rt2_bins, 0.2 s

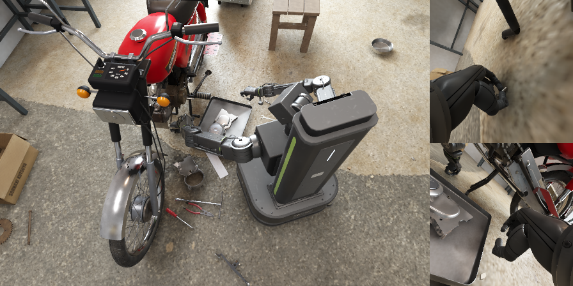R 583 10 132, 24 24 -94, 65 68 34, 8, tips 14 25 90, 15 54 92, 5 36 63, -8 34 56, -18 33 50. L 565 502 -1, -16 19 -97, -76 -65 0, 0, tips 15 -33 89, 16 -47 91, 6 -38 54, -8 -35 49, -18 -34 44. Base. Camera -435 403 1551, 47 -7 -88, -28 -96 -7

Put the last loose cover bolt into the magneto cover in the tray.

0 128 128 128 128 128 128 230 128 128 128 128 128 128 128 128 128 128 128 128 128 128 128 128 127 131 128 128 128 254 128 128 128 128 128 128 128 128 128 128 128 128 128 128 128 128 128 128
